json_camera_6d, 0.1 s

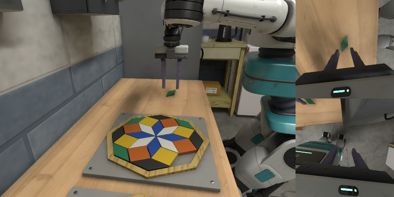R 437 -353 882, 2 92 39, 40 -37 84, 60. L 98 -56 795, 2 93 38, 98 6 -20, 47. Base. Camera 310, -2 -92 -39
{"right": {"position": [0.437, -0.353, 0.882], "rotation": [-0.916, -0.138, 0.377, 0.400, -0.367, 0.840], "gripper": 0.060}, "left": {"position": [0.098, -0.056, 0.795], "rotation": [0.207, -0.375, 0.904, 0.978, 0.059, -0.199], "gripper": 0.047}, "base": [0.000, 0.000, 0.000]}

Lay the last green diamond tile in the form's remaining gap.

{"right": {"position": [0.436, -0.353, 0.882], "rotation": [-0.916, -0.137, 0.378, 0.401, -0.365, 0.840], "gripper": 0.060}, "left": {"position": [0.104, -0.047, 0.817], "rotation": [0.249, -0.383, 0.889, 0.968, 0.076, -0.239], "gripper": 0.047}, "base": [0.000, 0.000, 0.000]}
